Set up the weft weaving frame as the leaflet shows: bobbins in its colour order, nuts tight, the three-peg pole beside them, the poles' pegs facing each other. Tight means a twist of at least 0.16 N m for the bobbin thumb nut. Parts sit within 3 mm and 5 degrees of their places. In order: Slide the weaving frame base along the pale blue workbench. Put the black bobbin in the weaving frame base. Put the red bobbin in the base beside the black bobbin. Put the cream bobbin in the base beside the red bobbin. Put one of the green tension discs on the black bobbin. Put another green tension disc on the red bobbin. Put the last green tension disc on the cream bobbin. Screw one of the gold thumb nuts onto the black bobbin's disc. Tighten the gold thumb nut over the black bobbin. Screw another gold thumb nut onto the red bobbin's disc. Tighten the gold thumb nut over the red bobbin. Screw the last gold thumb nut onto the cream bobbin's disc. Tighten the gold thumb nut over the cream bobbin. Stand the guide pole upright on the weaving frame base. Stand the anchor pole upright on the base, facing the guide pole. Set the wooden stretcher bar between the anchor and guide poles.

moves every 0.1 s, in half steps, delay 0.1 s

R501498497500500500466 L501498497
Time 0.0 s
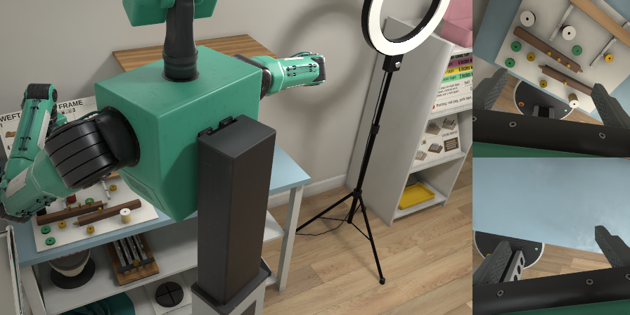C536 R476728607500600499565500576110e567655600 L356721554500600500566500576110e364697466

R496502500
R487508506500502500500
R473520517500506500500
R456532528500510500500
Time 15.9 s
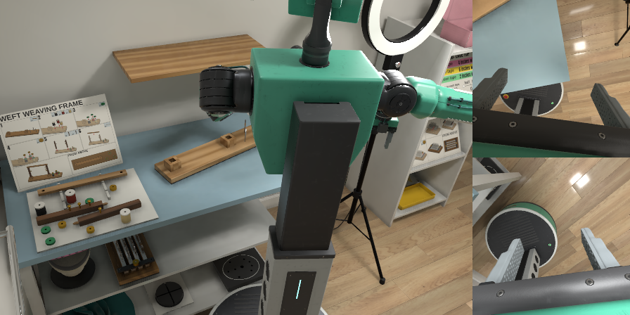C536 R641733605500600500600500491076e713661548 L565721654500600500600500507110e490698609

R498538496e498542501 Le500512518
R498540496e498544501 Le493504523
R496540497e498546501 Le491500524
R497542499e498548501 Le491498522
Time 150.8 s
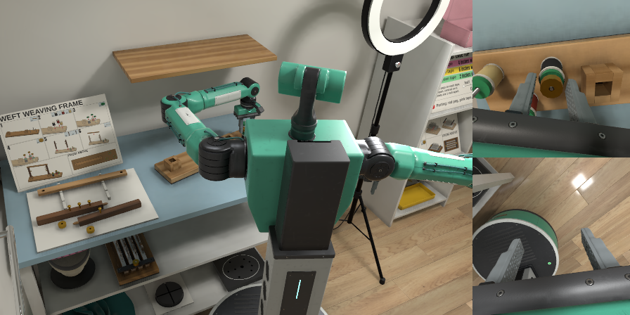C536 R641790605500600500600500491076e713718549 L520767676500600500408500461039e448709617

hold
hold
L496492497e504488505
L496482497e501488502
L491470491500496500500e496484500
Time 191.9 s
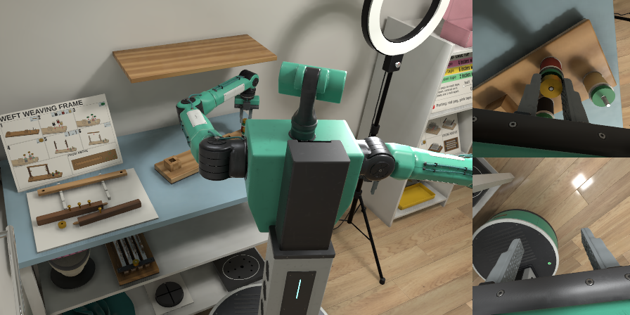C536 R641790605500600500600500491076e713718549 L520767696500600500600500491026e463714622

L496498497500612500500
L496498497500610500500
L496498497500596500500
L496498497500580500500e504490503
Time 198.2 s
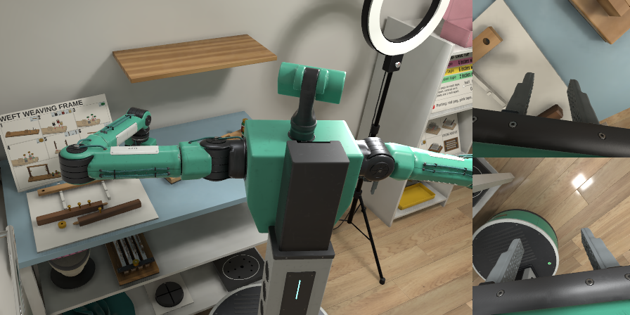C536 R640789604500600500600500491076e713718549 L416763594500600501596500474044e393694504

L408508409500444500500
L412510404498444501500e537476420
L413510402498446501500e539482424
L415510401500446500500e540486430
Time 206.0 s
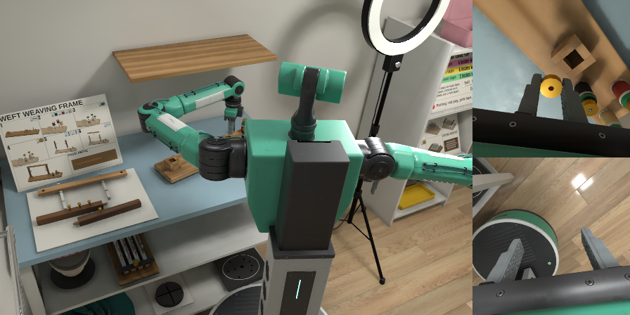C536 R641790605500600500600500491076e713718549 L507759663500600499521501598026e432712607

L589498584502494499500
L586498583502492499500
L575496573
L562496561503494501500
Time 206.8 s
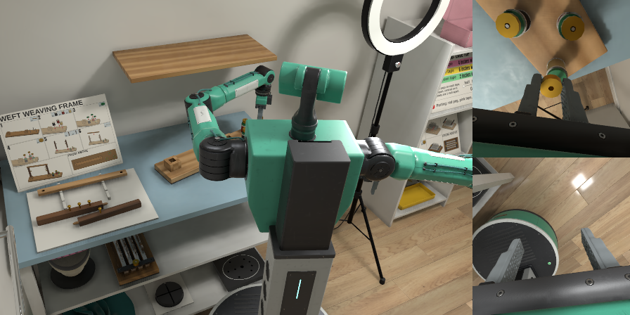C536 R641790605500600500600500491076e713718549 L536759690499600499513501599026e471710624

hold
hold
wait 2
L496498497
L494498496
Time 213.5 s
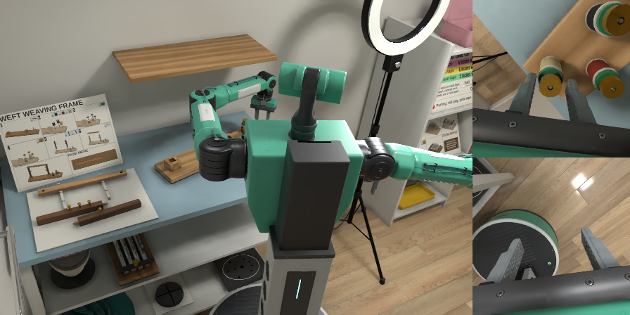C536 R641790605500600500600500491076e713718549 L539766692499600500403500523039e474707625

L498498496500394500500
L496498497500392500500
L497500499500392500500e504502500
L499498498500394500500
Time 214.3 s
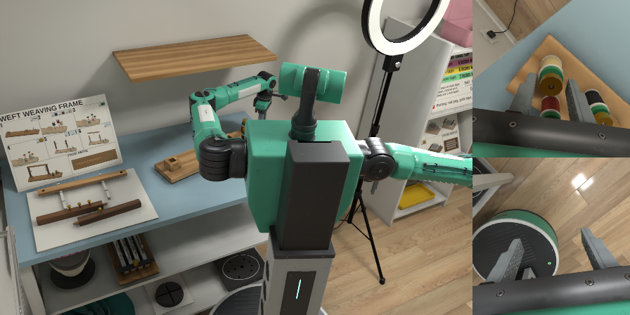C536 R641790605500600500600500491076e713718549 L539766692500600500476500403039e474708625

L497498499500392500500
L499500498500392500500
L499498498500392500500e507506501
L498496496500392500500
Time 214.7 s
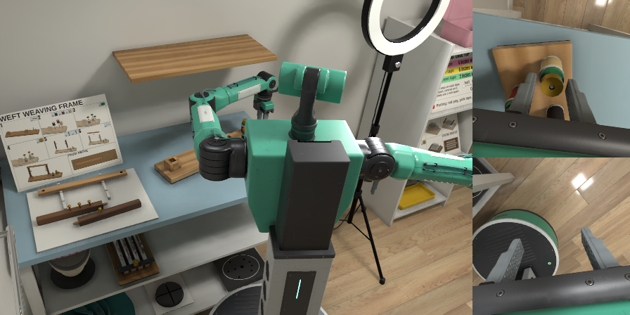C536 R641790605500600500600500491076e713718549 L539766692500600500551500414039e474709625

L498496496500394500500e504504500
L499498498499394498500
L497498499499392498500e505500502
L497500499500392500500
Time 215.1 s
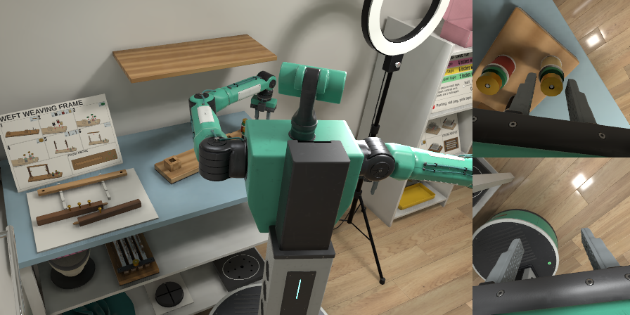C536 R641790605500600500600500491076e713718549 L539766692500600500597500476039e474710625

L496498497500394500500
L498498496499394498500
L498498496499392498500e504508500
L499498498500392500500
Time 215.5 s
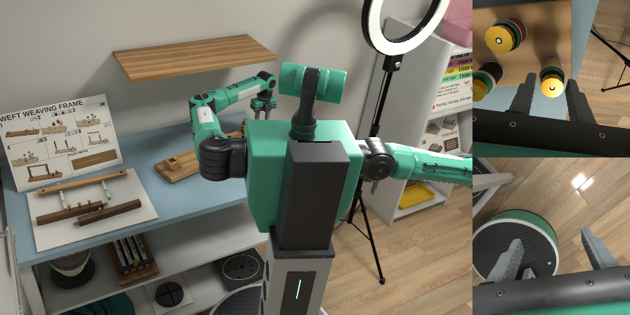C536 R641790605500600500600500491076e713718549 L539766692500600500586500551039e474711625

L499498498500392500500
L498498496500394500500e508506503
L498498496500408500500
L499498498500428500500
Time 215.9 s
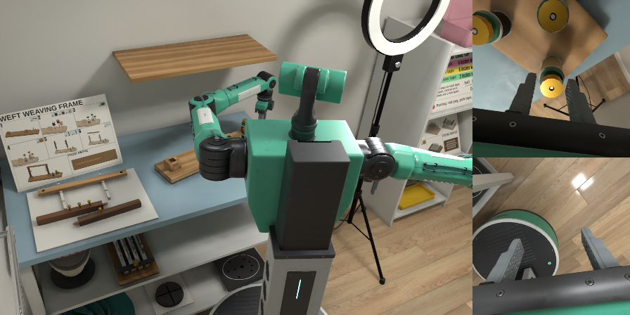C536 R641790605500600500600500491076e713718549 L539766692500600500534500594039e474713625

L499498498499458498500
L499498498500484500500
hold
L498498496500500500461
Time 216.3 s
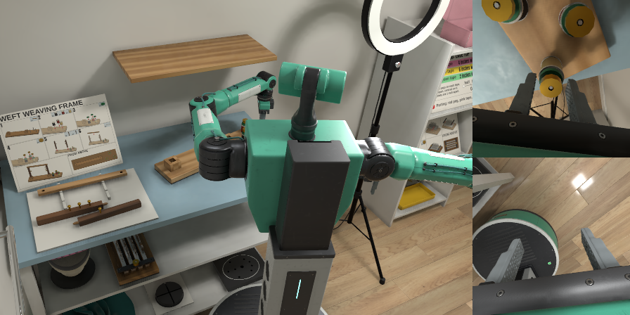C536 R641790605500600500600500491076e713718549 L539766692500600500499500600039e474713625

hold
hold
hold
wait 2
L496498497502530499500
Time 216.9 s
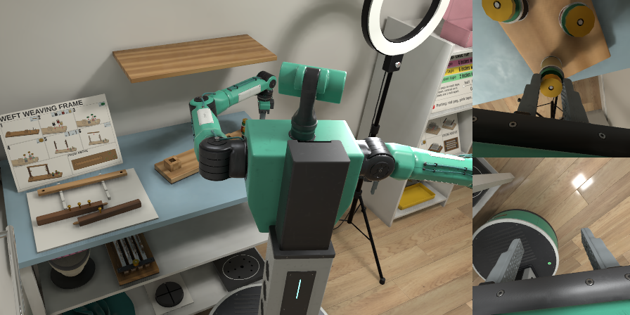C536 R641790605500600500600500491076e713718549 L539766692500600500499500600027e474713625

L496498497502560499500e501494502
L496498497500584500500
L498498496500598500500
L498498496502606499500e501488502
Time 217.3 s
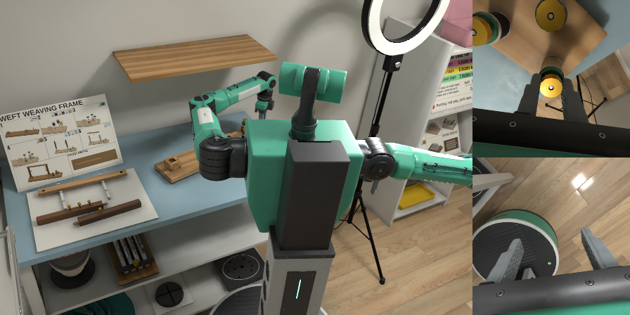C536 R641790605500600500600500491076e713718549 L539766692500600500535500594027e474712625

L498498496502610499500
L496498497502610499500
L496498497500608500500
L496498497500608500500
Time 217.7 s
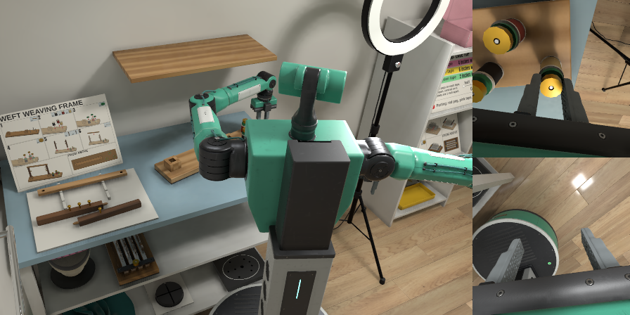C536 R641790605500600500600500491076e713718549 L539766692500600500595500532027e474711625

L496498497502608499500e504492503
L496498497502608499500
L496498497500608500500
L496498497501608502500
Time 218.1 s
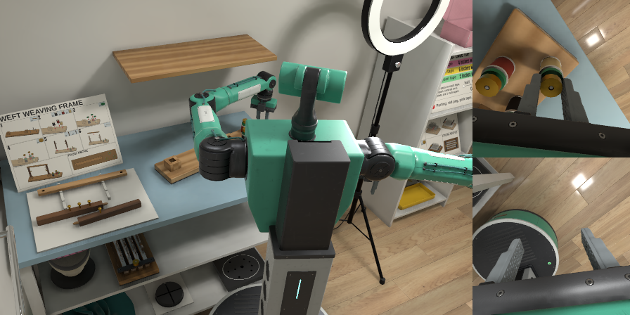C536 R641790605500600500600500491076e713718549 L539766692500600500590500456027e474710625

L496498497503608501500e504490503
L496498497500608500500
L496498497501608502500
L496498497503608501500
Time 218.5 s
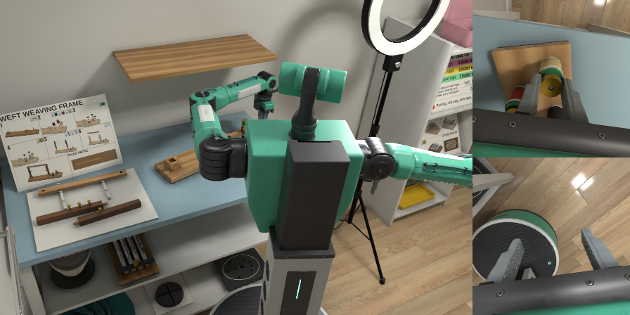C536 R641790605500600500600500491076e713718549 L540766692500600500541500409027e474709625

L495498498502606499500e504496503
L495498498503606501500
L495498498503608501500
L495498498502608499500e504494503
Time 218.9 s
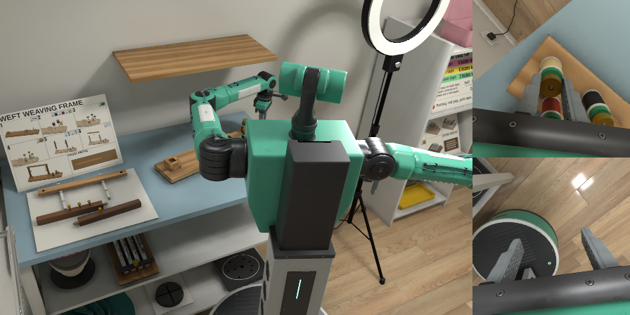C536 R641790605500600500600500491076e713718549 L540766692500600500456500410027e474708625

L496498497502608499500
L496498497502606499500
L497498499502606499500
L497498499502606499500e505494502
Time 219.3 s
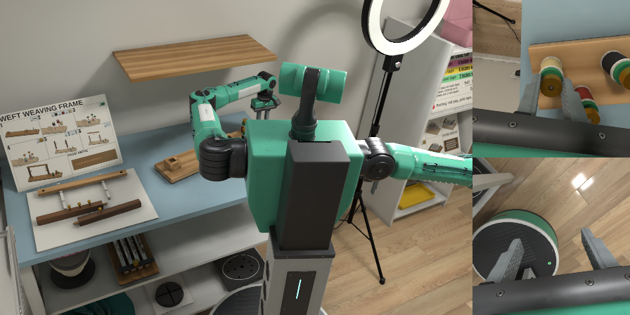C536 R641790605500600500600500491076e713718549 L539766692500600500405500468027e474707625

L497498499502606499500
L497498499502592499500
L497498499502574499500
L497498499502542499500
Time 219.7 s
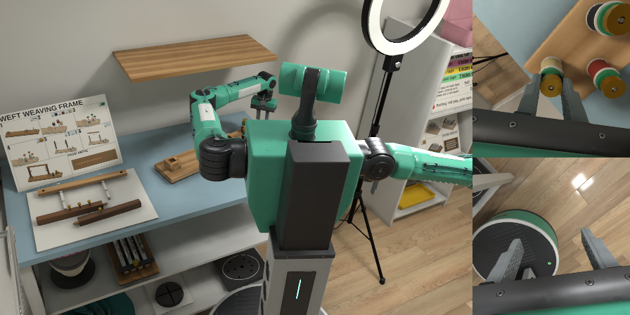C536 R641790605500600500600500491076e713718549 L539766692500600500407500538027e474707625

hold
L497498499500502500500
hold
hold
L497498499502500499512
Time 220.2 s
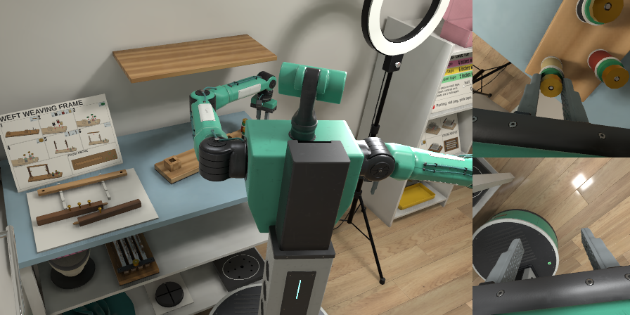C536 R641790605500600500600500491076e713718549 L539766692500600500413500549027e474707625

hold
hold
hold
hold
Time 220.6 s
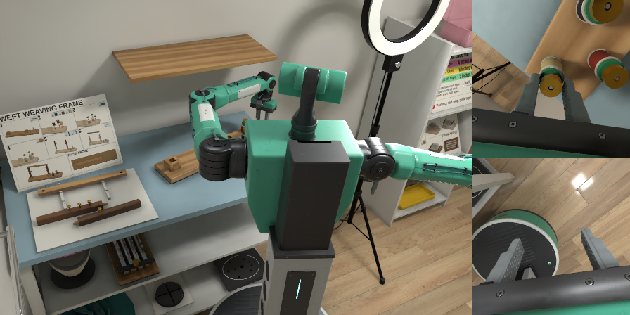C536 R641790605500600500600500491076e713718549 L539766692500600500413500549030e473707625

hold
L498498496500496500500
L498498496500472500500
L498498496500442500500e505496502
L499498498500416500500
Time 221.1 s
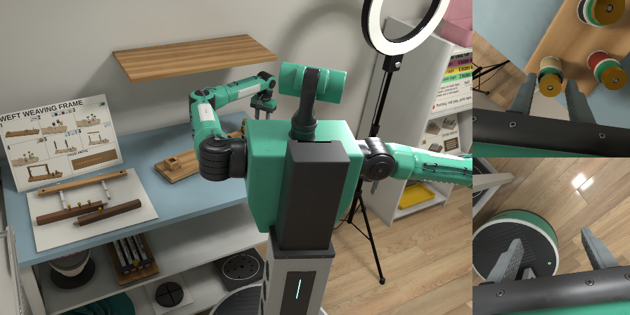C536 R641790605500600500600500491076e713718549 L539766692500600500411500546039e473707625

L499498498500402500500
L499498498499396498500
L499498498499394498500e508500503
L496498497498392501500
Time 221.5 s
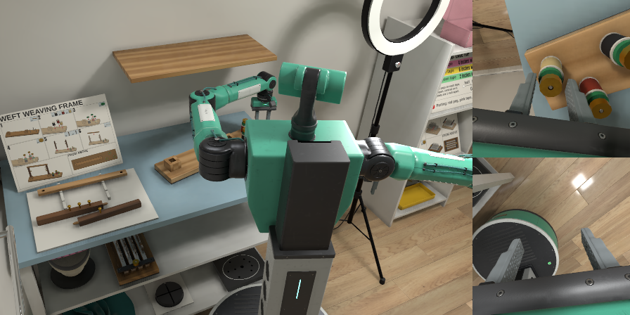C536 R641790605500600500600500491076e713718549 L539766692500600500403500476039e473708625

L498498496498392501500
L498498496500392500500
L499498498500394500500
L499498498500394500500e504504498
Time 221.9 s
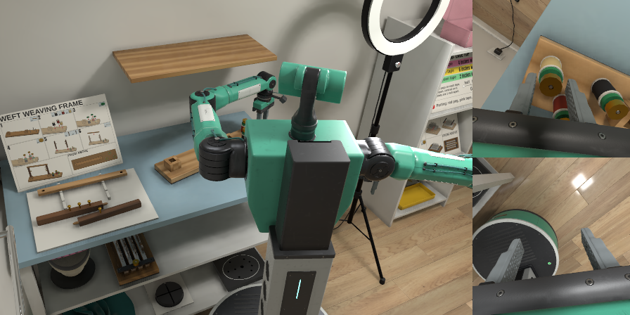C536 R641790605500600500600500491076e713718549 L539766692500600500441500419039e474708625

L498500496500392500500
L496498497500392500500e505502502
L497498499499392498500
L497496499499392498500
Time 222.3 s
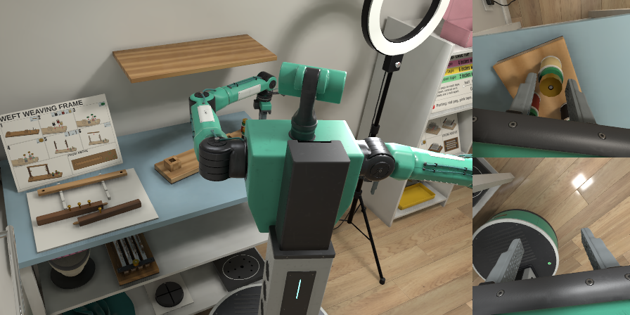C536 R641790605500600500600500491076e713718549 L539767692500600500525500403039e474709625

L498498496500392500500e504504500
L498498496500392500500
L499498498500392500500e507502501
L499498498499394498500
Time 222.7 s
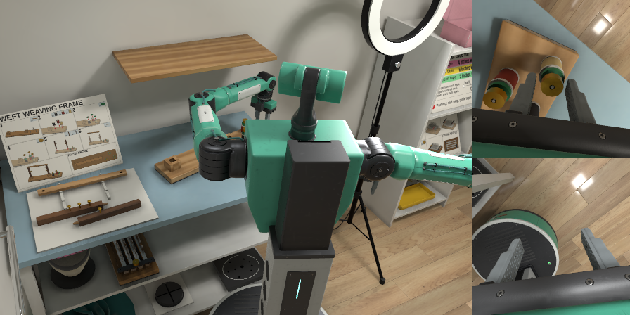C536 R641790605500600500600500491076e713718549 L539766692500600500586500449039e474710625

L499498498499394498500
L498500496500392500500e504504500
L498498496500392500500
L499496498499392498500
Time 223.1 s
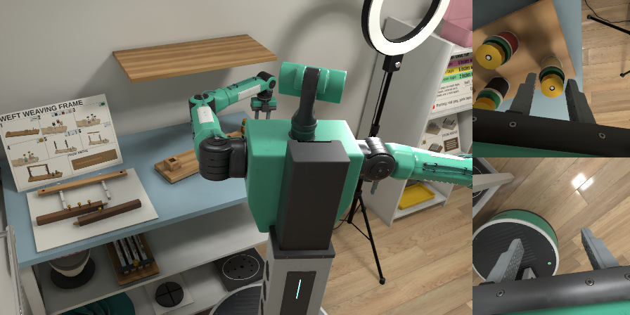C536 R641790605500600500600500491076e713718549 L539767692500600500597500525039e474711625

L497498499499392498500e507508501
L496500497500392500500
L498498496500396500500
L498498496500408500500e508502503
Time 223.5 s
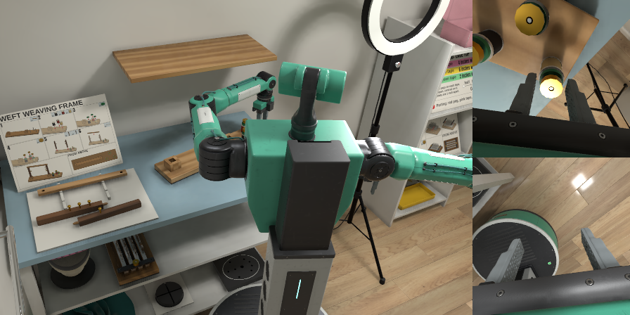C536 R641790605500600500600500491076e713718549 L539766692500600500550500587039e474712625

L499498498500426500500
L499498498500458500500
hold
hold
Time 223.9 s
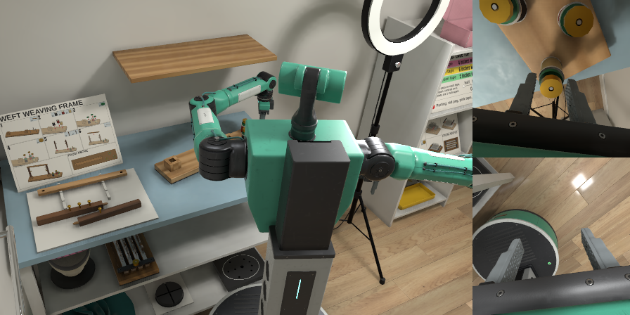C536 R641790605500600500600500491076e713718549 L539767692500600500500500600039e474713625

L499498498500500500461
hold
hold
hold
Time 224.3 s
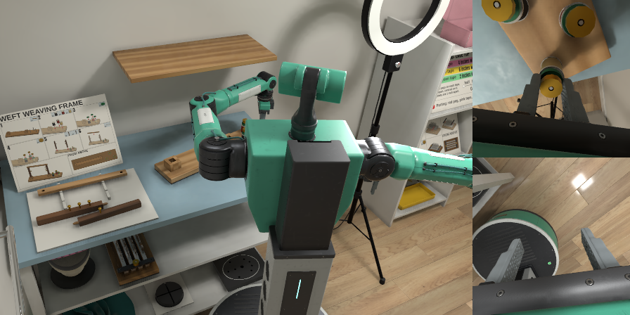C536 R641790605500600500600500491076e713718549 L539767692499600500499500600027e475713625

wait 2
L496498497502528499500
L498498496502560499500
L498498496500584500500
L498498496500598500500e503490501
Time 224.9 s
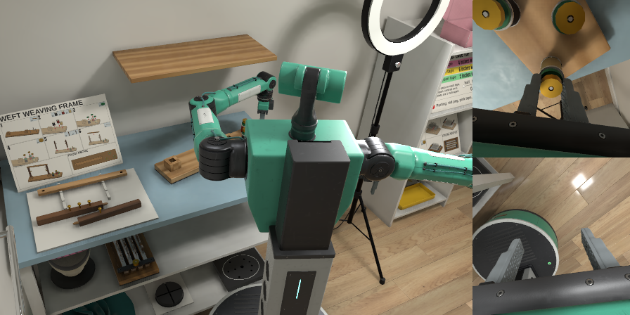C536 R641790605500600500600500491076e713718549 L539767692500600500512500599027e474713625

L498498496500606500500
L498498496500608500500
L498498496500608500500
L498498496502608499500e504492503
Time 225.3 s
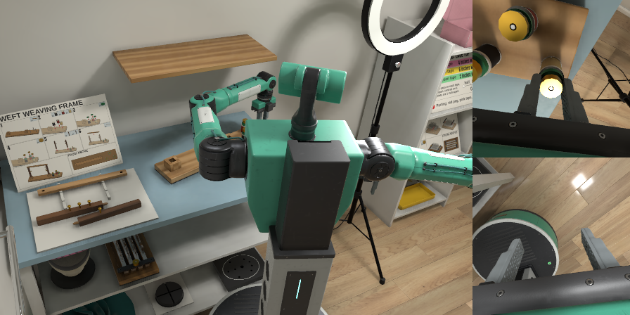C536 R641790605500600500600500491076e713718549 L539767692500600500581500559027e474711625

L496498497502608499500
L496498497502608499500
L496498495500606500500
L496498495500606500500e503494501
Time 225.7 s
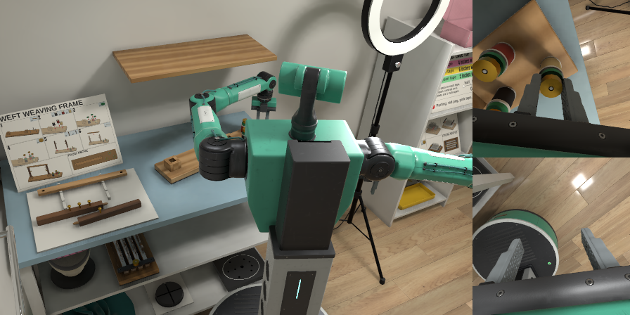C536 R641790605500600500600500491076e713718549 L539767692500600500599500484027e474710625

L496498495500608500500
L496498495500608500500
L496498495500608500500e502494499
L496498497502606499500
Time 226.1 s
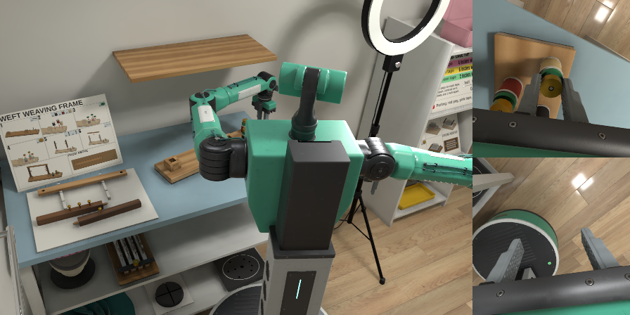C536 R641790605500600500600500491076e713718549 L540767692500600500558500419027e474710625

L496498497503606501500
L495498498501606502500
L495498498501608502500e504496500
L495498498503608501500
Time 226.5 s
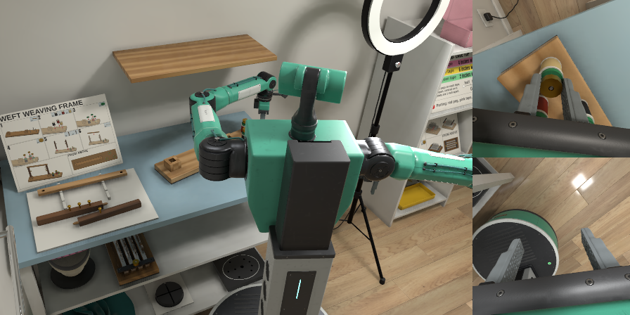C536 R641790605500600500600500491076e713718549 L540767692500600500484500401027e474709625

L495498498503608501500
L495498498502606499500e504494503
L495498498502606499500
L496498500502608499500
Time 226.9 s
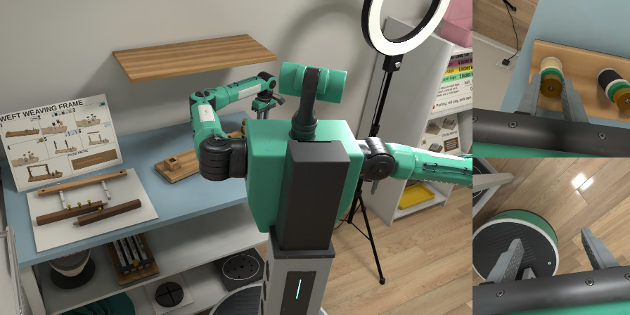C536 R641790605500600500600500491076e713718549 L539767692500600500419500442027e474708625

L496498500503608501500
L497498499503604501500e502494499
L497498499502592499500
L497498499500574500500
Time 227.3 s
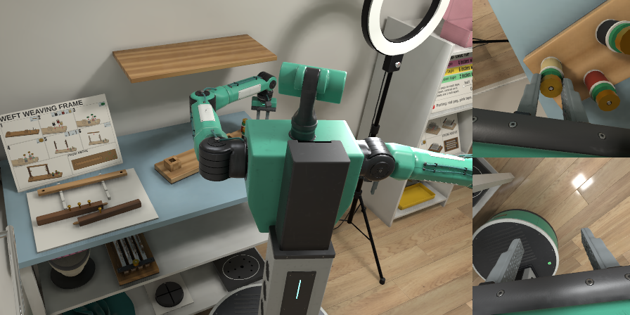C536 R641790605500600500600500491076e713718549 L539767692500600500401500516027e474707625

L497498499500542500500
hold
L497498499502502499500
hold
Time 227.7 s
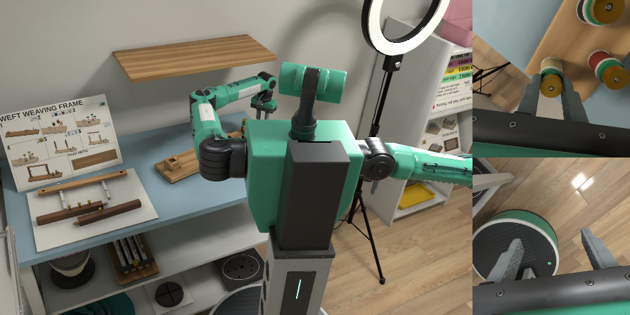C536 R641790605500600500600500491076e713718549 L539767692500600500413500549027e474707625

hold
L497498499500500500512
hold
hold
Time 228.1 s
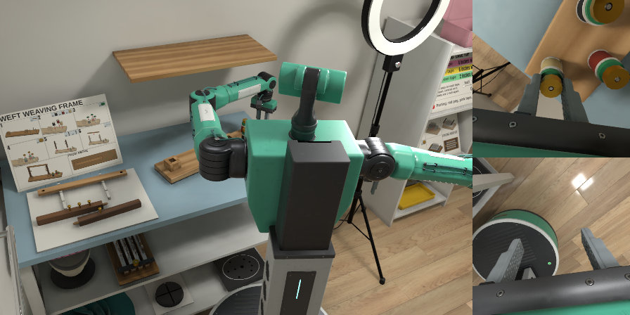C536 R641790605500600500600500491076e713718549 L539767692500600500413500549027e474707625

hold
L498496496500494500500
L498498496500470500500
L499498498500442500500e504500498
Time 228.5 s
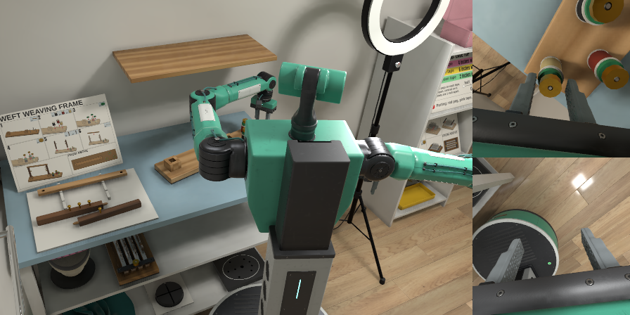C536 R641790605500600500600500491076e713718549 L539767692500600500412500548039e474707625

L499498498500414500500
L499498498500398500500
L498500496500390500500e502500499
L498498496500390500500
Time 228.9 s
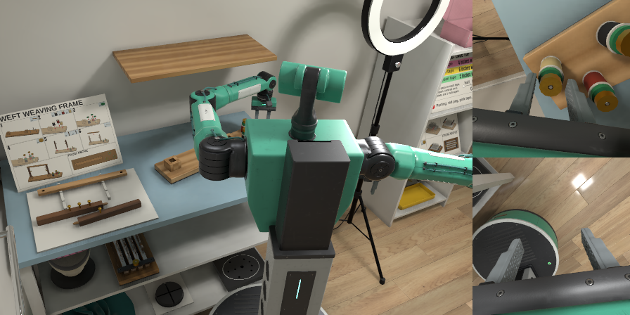C536 R641790605500600500600500491076e713718549 L539767692500600500400500493039e474708625

L497496499500390500500
L499498498499390498500
L498500496500388500500e504504500
L498498496500388500500
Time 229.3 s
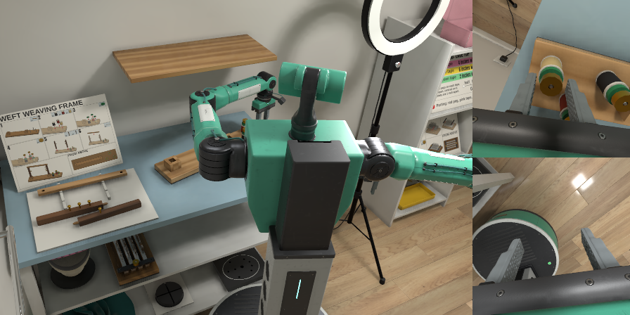C536 R641790605500600500600500491076e713718549 L539767692500600500429500430039e474708625

L499496498500388500500
L499498498499390498500e504504500
L497498499500390500500
L496498497500388500500
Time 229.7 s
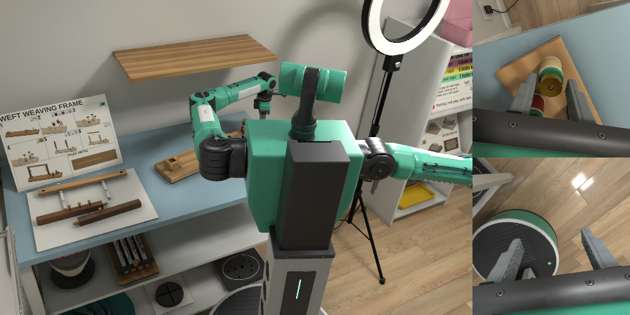C536 R641790605500600500600500491076e713718549 L539767692500600500513500401039e474709625

L498498496499388498500e505504502
L496498497499390498500
L497498499500390500500
L499500498498390501500
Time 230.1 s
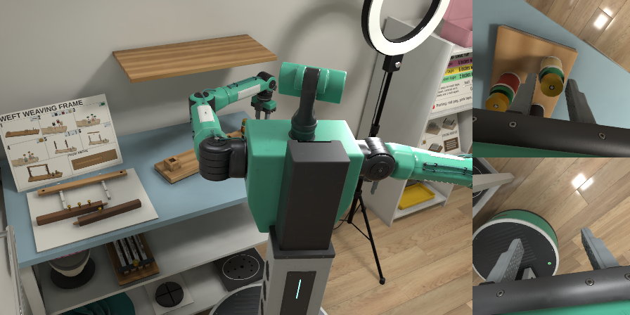C536 R641790605500600500600500491076e713718549 L539767692500600500581500441039e473709625

L501498497499388498500e507506501
L498498496500390500500
L496498497500406500500
L498498496500426500500e504502500
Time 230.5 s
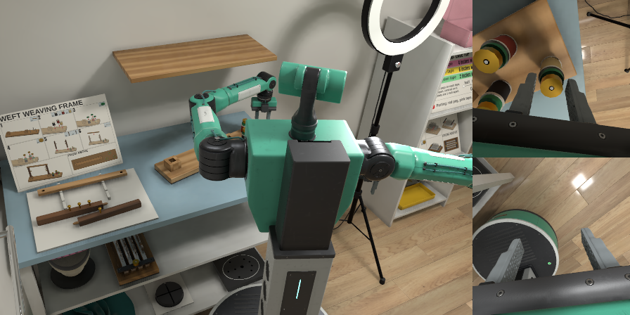C536 R641790605500600500600500491076e713718549 L539767692500600500598500518039e474711625

L499498498500456500500
hold
hold
L498498496499500498461
